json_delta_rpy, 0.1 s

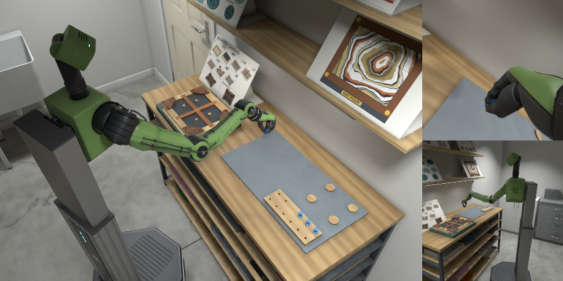R 685 -383 131, 4 -12 -99, 92 -39 9, 1, tips 15 38 124, 24 52 126, 6 55 125, -10 42 57. Base. Camera -424 -1002 1294, 54 47 -70, 62 -78 -6

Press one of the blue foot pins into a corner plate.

{"arm": {"grip": 0.00}, "base": {"forward": -0.1, "left": 0.0, "turn_left": 3.2}}
